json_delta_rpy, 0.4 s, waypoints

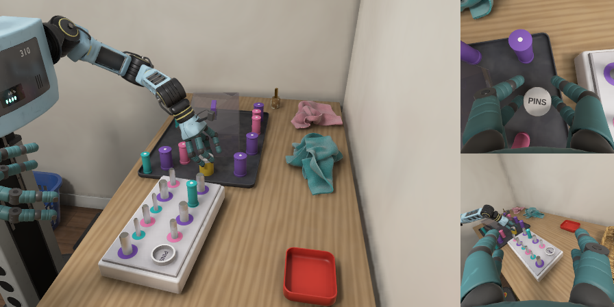R 426 -320 323, 60 76 -26, 74 -65 -17, 112, tips 19 -66 131, 19 66 131, -19 66 131, -19 -66 131. L 543 196 72, 51 -4 -86, -9 -100 0, 39, tips 19 28 131, 19 -27 131, -19 -29 131, -19 30 131. Base. Camera 864 -713 682, -23 82 -53, 96 27 -1

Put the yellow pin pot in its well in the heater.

{"right": {"position": {"x": -0.1, "y": 0.2, "z": 0.1}}, "left": {"position": {"x": 0.5, "y": -1.0, "z": 27.5}, "grip": 0.36, "thumb": {"thumb_x": 0.0, "thumb_y": 0.3, "thumb_z": 0.1}, "index": {"index_x": 0.0, "index_y": -0.8, "index_z": 0.1}, "middle": {"middle_x": 0.0, "middle_y": 3.0, "middle_z": 0.1}, "ring": {"ring_x": 0.0, "ring_y": -4.4, "ring_z": -0.9}}, "base": {"forward": -0.2, "left": -0.3, "turn_left": 0.0}}
